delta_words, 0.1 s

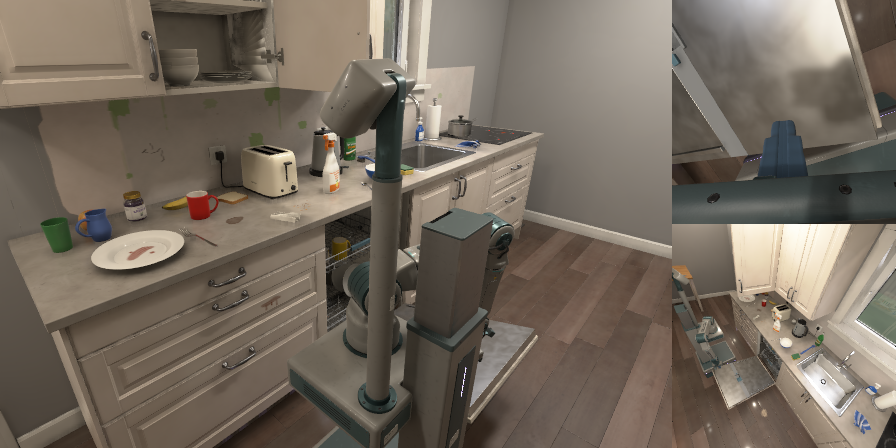R 443 1041 1068, -6 99 10, 42 12 -90, 0. Base. Camera 1508, 0 40 91, 100 1 0

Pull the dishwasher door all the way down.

R right 12 down 33 near 12 tipright 1 B500500500
